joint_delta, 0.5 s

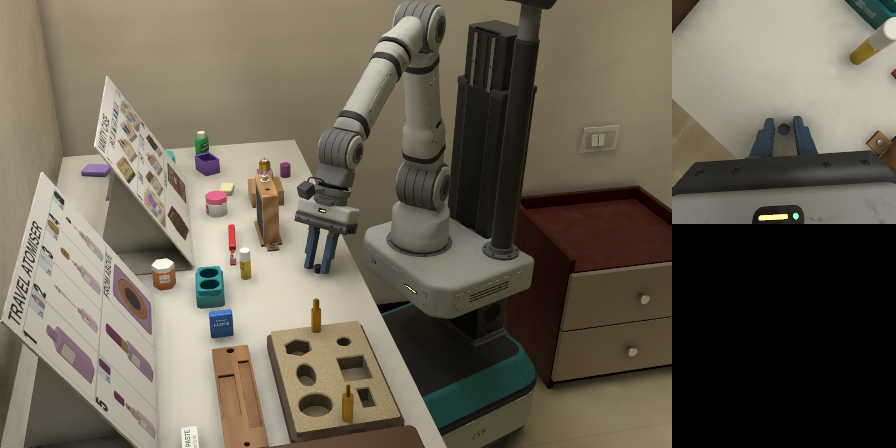R joints -28 6 115 0 37 1, 504 234 17, 33 17 -93, 46 -89 0, 25. Torso joints 200. Camera 1155 1300 763, -48 -74 -47, -84 54 1

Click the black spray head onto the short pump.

R500498497500506500475
